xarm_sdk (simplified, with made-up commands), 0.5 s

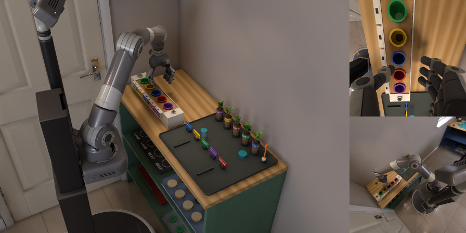R 489 449 159, 5 0 -100, 99 14 5, 63, tips 0 -45 176, 30 41 178, 0 41 178, -30 41 178. Base. Camera -47 -1231 1309, 27 73 -62, 94 -35 0
arm.set_servo_cartesian([489.3, 449.4, 159.2, 177.4, 0.3, 97.8])
arm.set_gripper_position(352)
arm.move_thumb(0.0, -45.0, 176.0)
arm.move_index(30.3, 40.7, 177.6)
arm.move_middle(0.0, 41.4, 177.9)
arm.move_ring(-30.3, 40.8, 177.7)
base.move(0.0, 0.0, 0.0)

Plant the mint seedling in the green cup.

arm.set_servo_cartesian([552.6, 340.4, 166.4, 177.4, 0.4, 98.3])
arm.set_gripper_position(347)
arm.move_thumb(0.0, -43.8, 175.3)
arm.move_index(30.3, 40.8, 177.7)
arm.move_middle(0.0, 41.5, 177.9)
arm.move_ring(-30.3, 40.7, 177.8)
base.move(0.1, 0.0, 0.0)
